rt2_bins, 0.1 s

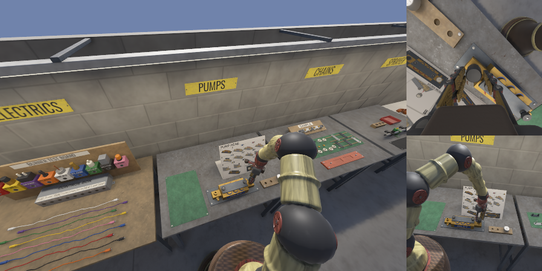R 604 -142 109, 0 0 -100, -90 43 0, 48. Base. Camera 63 195 1058, 72 5 -69, 7 -100 0

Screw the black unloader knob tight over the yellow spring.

0 128 128 128 128 128 172 163 128 128 128
